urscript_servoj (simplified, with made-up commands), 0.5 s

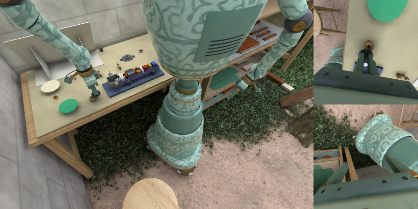R joints -32 41 -36 61 -53 26 -117, -23 -343 644, 11 44 -89, -53 78 32, 110. L joints 44 90 -116 113 41 -32 -9, 116 466 829, 0 0 -100, 97 23 0, 11. Torso joints 453. Base. Camera -528 354 1408, 60 -21 -77, -34 -94 -1
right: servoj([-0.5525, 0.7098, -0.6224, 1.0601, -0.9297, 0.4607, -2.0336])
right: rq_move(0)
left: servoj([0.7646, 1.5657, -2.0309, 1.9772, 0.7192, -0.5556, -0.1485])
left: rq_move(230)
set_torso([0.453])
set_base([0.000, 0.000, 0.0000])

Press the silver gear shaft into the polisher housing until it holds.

right: servoj([-0.5610, 0.7198, -0.6228, 1.0797, -0.9279, 0.4510, -2.0233])
left: servoj([0.8684, 1.7437, -1.9806, 2.1985, 0.9441, -0.7354, -0.3386])
left: rq_move(255)
set_torso([0.450])
